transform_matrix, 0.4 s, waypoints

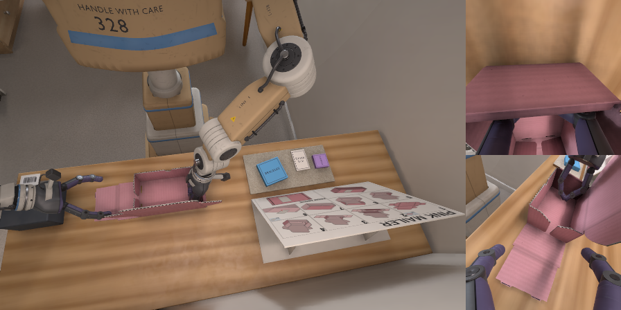R 422 -191 80, -6 74 -67, 90 33 28, 110, tips 0 -64 146, 0 63 147. L 436 52 17, 10 -31 -95, 100 4 9, 0, tips 0 4 144, 0 -6 145. Base. Camera 618 104 754, -37 13 -92, 16 98 7
right matrix: -0.428 0.902 -0.060 0.422 0.583 0.327 0.744 -0.191 0.691 0.284 -0.665 0.080; gripper: 0.110; thumb: 0.000 -0.064 0.146; index: 0.000 0.063 0.147
left matrix: -0.012 0.995 0.098 0.436 0.950 0.042 -0.308 0.052 -0.311 0.089 -0.946 0.017; gripper: 0.000; thumb: 0.000 0.004 0.144; index: 0.000 -0.006 0.145
base: 0.000 0.000 0.000

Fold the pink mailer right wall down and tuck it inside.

right matrix: -0.882 0.472 -0.001 0.422 0.397 0.744 0.538 -0.213 0.254 0.474 -0.843 0.085; gripper: 0.084; thumb: 0.000 -0.054 0.146; index: 0.000 0.046 0.147
left matrix: -0.015 0.996 0.090 0.432 0.953 0.041 -0.301 0.054 -0.304 0.081 -0.949 0.005; thumb: 0.000 -0.025 0.125; index: 0.000 0.035 0.114
